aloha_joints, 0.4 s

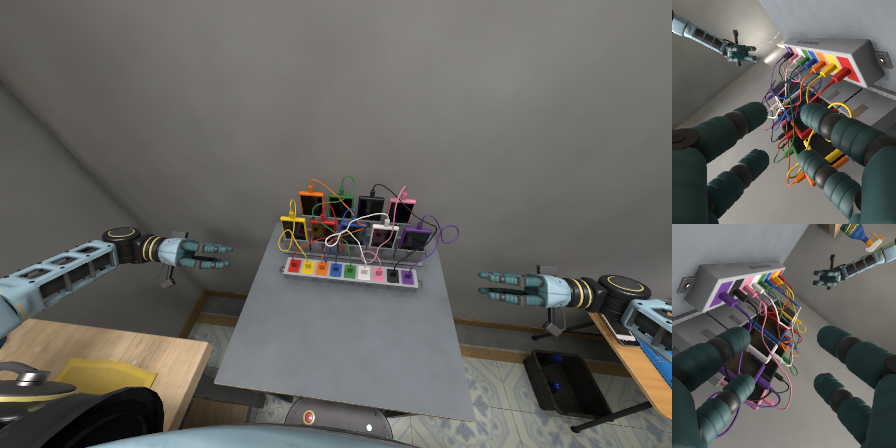R joints 12 73 -34 80 157 -80 -150, 410 -308 149, 10 97 -21, -59 22 78, 42, tips 18 -29 131, 19 29 131, -19 29 131, -19 -29 131. L joints 11 76 -35 79 161 -81 -152, 404 328 153, 12 -97 -21, 58 24 -78, 20, tips 18 18 131, 19 -18 131, -19 -18 131, -19 18 131. Torso joints 746. Base. Camera 130 10 624, 66 8 -75, 13 -99 0
[0.187, 1.329, -0.617, 1.375, 2.802, -1.422, -2.657, 0.18, 0.018, 0.018, 0.131, 0.019, -0.018, 0.131, -0.019, -0.018, 0.131, -0.019, 0.018, 0.131, 0.202, 1.272, -0.597, 1.391, 2.745, -1.404, -2.621, 0.38, 0.018, -0.029, 0.131, 0.019, 0.029, 0.131, -0.019, 0.029, 0.131, -0.019, -0.029, 0.131, 0.746, 0.000, 0.000, 0.000]

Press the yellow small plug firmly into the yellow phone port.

[0.181, 1.318, -0.605, 1.358, 2.791, -1.435, -2.656, 0.19, 0.018, 0.019, 0.131, 0.019, -0.018, 0.131, -0.019, -0.019, 0.131, -0.019, 0.019, 0.131, 0.201, 1.271, -0.597, 1.388, 2.745, -1.406, -2.623, 0.37, 0.018, -0.029, 0.131, 0.019, 0.029, 0.131, -0.019, 0.029, 0.131, -0.019, -0.029, 0.131, 0.746, 0.000, 0.000, 0.000]
